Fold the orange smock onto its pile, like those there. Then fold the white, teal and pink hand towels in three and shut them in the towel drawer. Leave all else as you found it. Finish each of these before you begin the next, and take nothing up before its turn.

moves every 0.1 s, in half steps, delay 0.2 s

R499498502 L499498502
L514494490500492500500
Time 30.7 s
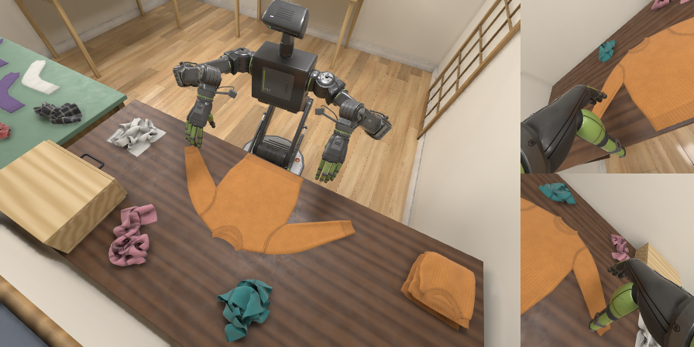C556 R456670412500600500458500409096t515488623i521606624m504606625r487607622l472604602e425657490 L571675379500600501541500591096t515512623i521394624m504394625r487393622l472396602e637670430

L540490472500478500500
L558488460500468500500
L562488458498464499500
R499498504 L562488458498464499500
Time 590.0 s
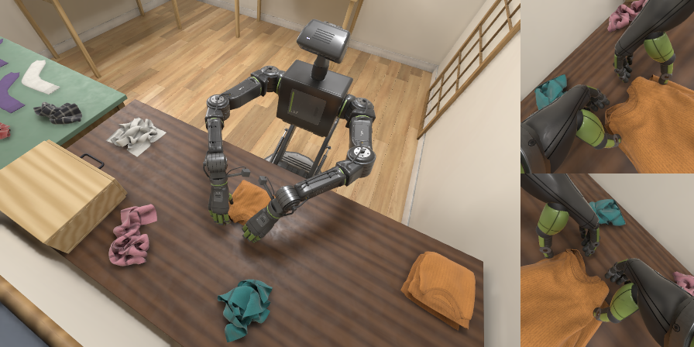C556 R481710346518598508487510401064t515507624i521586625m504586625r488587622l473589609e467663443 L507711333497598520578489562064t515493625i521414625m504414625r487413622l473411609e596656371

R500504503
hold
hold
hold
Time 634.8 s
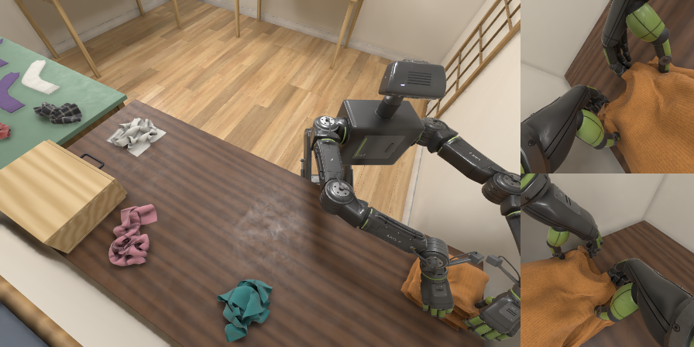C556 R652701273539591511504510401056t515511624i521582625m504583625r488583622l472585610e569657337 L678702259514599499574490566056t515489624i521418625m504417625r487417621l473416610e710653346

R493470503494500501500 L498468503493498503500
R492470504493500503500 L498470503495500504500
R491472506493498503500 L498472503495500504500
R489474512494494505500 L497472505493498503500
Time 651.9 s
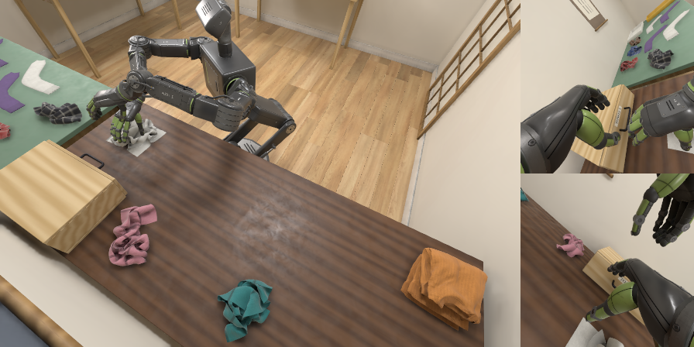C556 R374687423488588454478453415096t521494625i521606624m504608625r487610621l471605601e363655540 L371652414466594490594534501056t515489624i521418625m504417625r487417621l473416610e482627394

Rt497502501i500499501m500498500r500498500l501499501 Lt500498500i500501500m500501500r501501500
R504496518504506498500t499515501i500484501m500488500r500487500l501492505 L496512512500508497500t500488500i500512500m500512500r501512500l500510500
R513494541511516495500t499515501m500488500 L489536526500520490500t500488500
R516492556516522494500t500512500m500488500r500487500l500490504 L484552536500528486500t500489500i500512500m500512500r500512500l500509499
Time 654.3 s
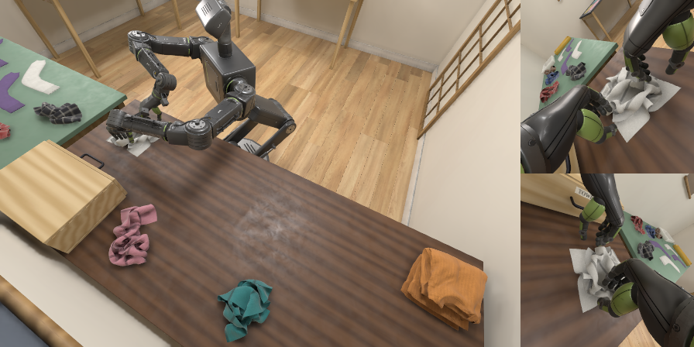C556 R385699457496600499403496476026t515526624i521567625m504567626r487568621l472570609e369644529 L365699429497600503568504427026t515473624i521433625m504432625r488432621l473430609e455652395

hold
R503500502t500502500m500498500r500499500l500498500 L502500501t500499500i500501500m500501500l500501500
R508514503500502500500t501505499i500499500m500498499r500498500 L503516495498502499500t500497500i500502500r500502500l500502500
R512530504500506500500t501509498i500497499m500497499 L505532489t501491498i500505499m500502499
R515538503500506500500t500501500i500499500m500499500 L508538486500504500500t500497500i500502500m500501500
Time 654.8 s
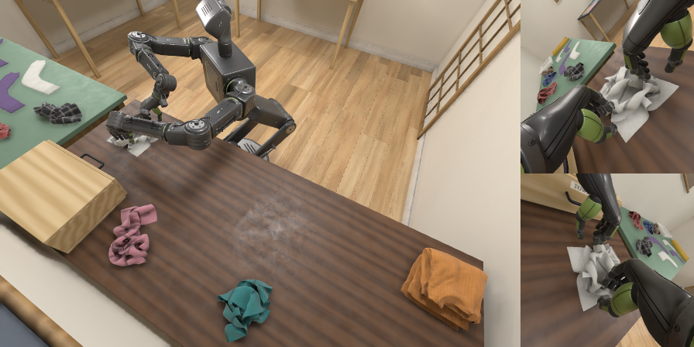C556 R385699458497600499402496479025t515527624i521567625m504567626r487568621l472569609e370645528 L365700429497600503567504426026t515473624i521433625m504433625r488432621l473431609e454652395

R515538506499506502500 L509538484t500501500i500499500m500501500
R515538506500506500500t499496501 L508538486500502500500
R514534505500506500500 L507538487497502500500i500499500
R507524505 L503526495
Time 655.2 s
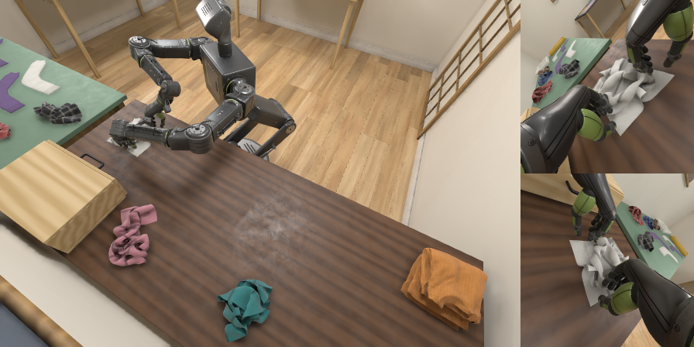C556 R387707458496600499402496483020t515531624i521565625m504565625r487566621l472568609e370649525 L367708426498600503566504425019t515469624i521436625m504434625r488434621l473432609e455657394

R500514503t500499500 L499514502500502500500
R496508502 L498508506
R494508501 L497508508
R494504501 L497504508
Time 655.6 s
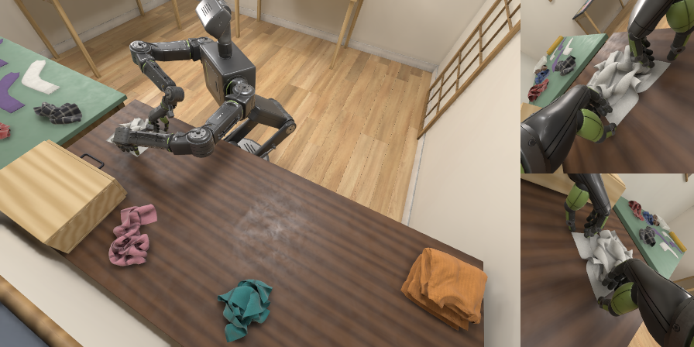C556 R389713458496600500401496486022t515529624i521566625m504565625r487566621l472568609e370653523 L367714424498600502564503424022t515471624i521435625m504434625r488434621l473432609e455661394

R492500501 L496500509
R489500502e498492506 L496498509
R489500502e498494506 L493498510e493494503
R490498500 L494498508
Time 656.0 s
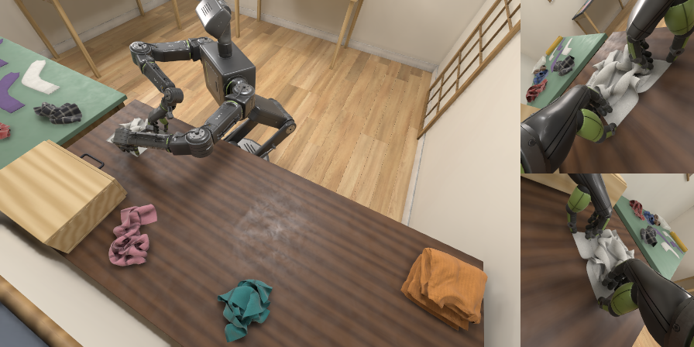C556 R387714458496600500401496485022t515528624i521566625m504565625r487566621l472568609e370654523 L366715425498600502564503423022t515471624i521435625m504434625r488434621l473432609e454661394

R490500500 L496498509
R494500501 L498500506
hold
hold
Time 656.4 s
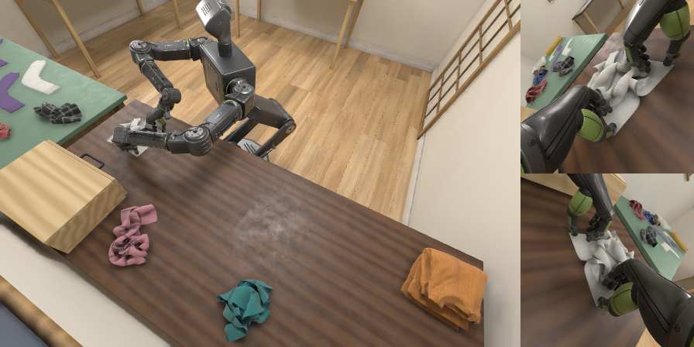C556 R385715458496600500401496486022t515528624i521566625m504565625r487566621l472568609e370653524 L365716427498600502564503423022t515471624i521435625m504434625r488434621l473432609e453661395

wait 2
R500500503 L500498503
R500502503 L500502503
R500504503 L500504503
R500504503 L500504503
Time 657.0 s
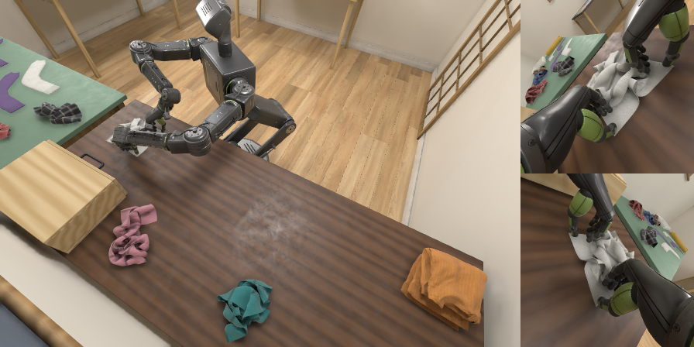C556 R385715458496600500401496486022t515528624i521566625m504565625r487566621l472568609e369653524 L365716427498600502564503423022t515471624i521435625m504434625r488434621l473432609e453661395

R500506503 L500504503
L500504503
L500506503t500501501m500500501
hold
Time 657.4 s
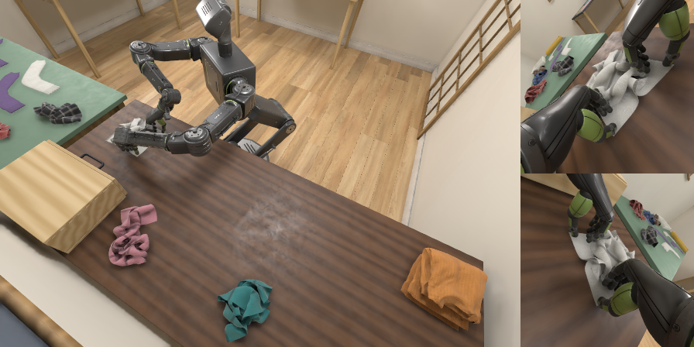C556 R385716458496600499401496486022t515528624i521566625m504565625r487566621l472568609e369654524 L365717427498600502564503423022t515471624i521435625m504435625r488434621l473432609e453661395

hold
Rt501499501i499499501 Lm499500500
Lt501501500
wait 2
Ri500500499
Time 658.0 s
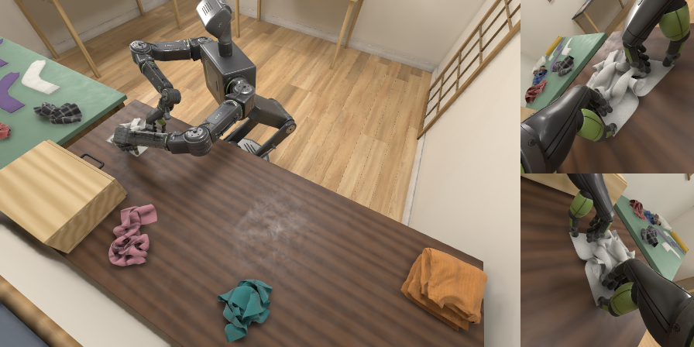C556 R385716458496600499401496486021t515529624i521565626m504565625r487566621l472568609e369654524 L365717427498600502564503424022t515471624i521435625m504435626r488434621l473432609e453661395

Lm501500499
Rt501505500i501493500m500495500r500496500l500494500 Lt500496500i500504500m501506499r500504500l500505500
R500504503i501495500
Rt500506500i500495500m500495500r500495500l501494500 Li500504500m500504500r500504500l500506500
R499504502t500506500i500493500m500494500r500495500l501494500 Lt500496500i500505500m500504500r500504500l500506500
Rt500506500i500495500m500495500r500495500l500494500 Lt500496500m500504500r500504500l500506500
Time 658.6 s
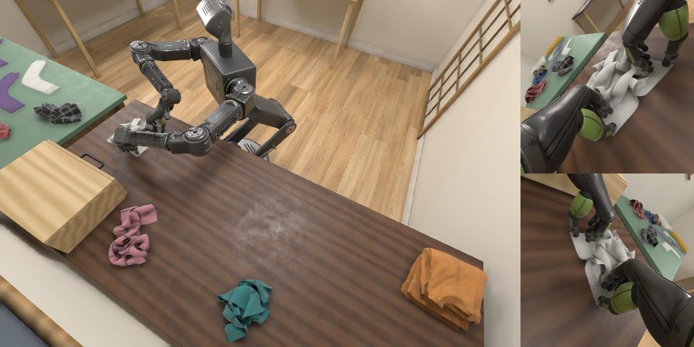C556 R385715458497600500401497486014t515531625i521559626m504561626r487563621l472563609e369654524 L365717427498600502564503424016t515470624i521438625m504440625r488438621l473437609e453661395

Rt500506500i500494500m500494500r500495500l500494500 Lt500496500i500505500r500504500l500506500
Rt500506500i500493499m500494500r500495500l500494500 Lt501495500i500505500m500504500r500504500l500506500
Rt500506499i500494499m500494499r500495500l500494500 L500504503t501495500i500505500m500504500r500504500l500506500
Rt501507499i500494498m500494499r500495500l500494500 Lt501495500i500505500r500504500l500506500
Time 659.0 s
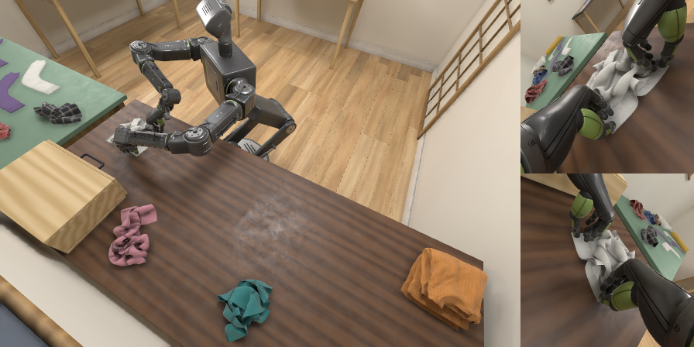C556 R385715458497600500401496486001t514538625i521553626m504554626r487556621l472555610e369654524 L365717427498600502564503424007t514466624i521444625m504444625r488443621l472444610e453661395

Rt501507500m500494500r500495500 L500506503t500495500i500505500m500504501r500504500
Rr500495500 Lt500495500i500506499m500504500r500505500l500503499
R500506503t501507499r500495500 Lt500494500m500505500r500505500
Rt502521492i498490496m501493496 Lt500493500i500504499m500505500r500505500
